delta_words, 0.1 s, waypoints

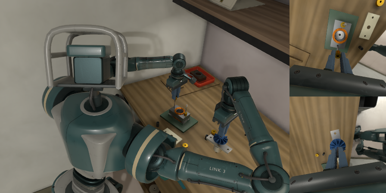R 293 660 625, 0 100 0, -75 0 -66, 7. L 166 787 1000, 0 100 0, -75 0 -66, 15. Base. Camera 930, 0 62 78, 100 -1 0

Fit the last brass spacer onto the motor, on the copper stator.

R left 1 up 1 tipaway 0 close 7 L down 8 tipaway 0 close 6 B500500500
